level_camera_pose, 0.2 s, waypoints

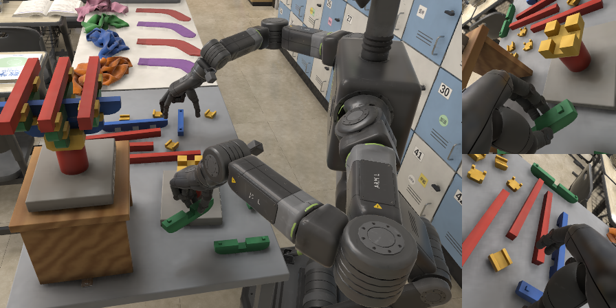R -123 663 1095, 0 100 -1, -100 0 -10, 87, tips 15 -4 124, 24 98 126, 6 97 125, -10 40 66, -21 39 60. L -46 637 656, -1 100 -1, 69 0 -72, 15, tips 15 -31 124, 24 -61 126, 6 -61 125, -10 -42 57, -22 -42 51. Base. Camera 1571, 3 60 80, 100 -5 0
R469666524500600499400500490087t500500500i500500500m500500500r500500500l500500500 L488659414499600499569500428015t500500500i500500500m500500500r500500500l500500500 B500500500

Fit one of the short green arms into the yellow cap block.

R466675538499600500400499490086 L486650431499600498588500453001t501485496i499508498m500507498r499499499l501501501
